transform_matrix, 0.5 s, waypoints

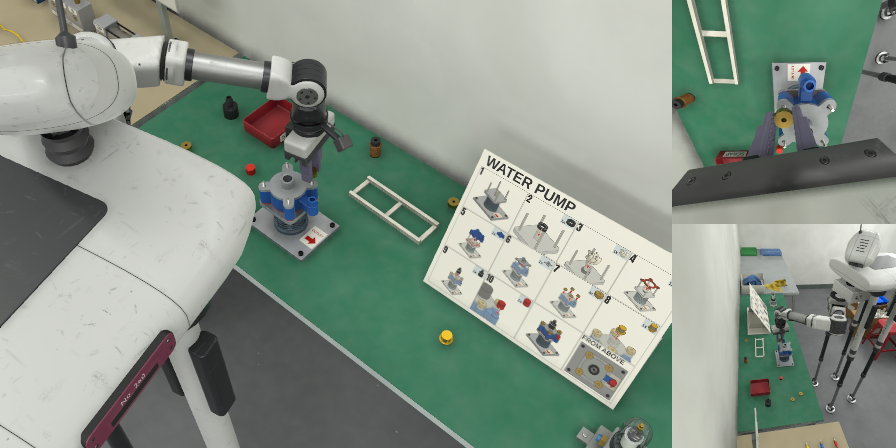R 648 -22 166, 0 1 -100, -100 1 0, 23. Base. Camera -206 -543 1250, 55 30 -78, 47 -88 -1
matrix: -0.012 -1.000 -0.002 0.648 -1.000 0.012 0.008 -0.022 -0.008 0.002 -1.000 0.166; gripper: 0.023
base: 0.000 0.000 0.000

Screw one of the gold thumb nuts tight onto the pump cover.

matrix: -0.021 -1.000 -0.006 0.648 -1.000 0.021 0.010 -0.022 -0.010 0.006 -1.000 0.150; gripper: 0.018
base: -0.001 0.000 0.000
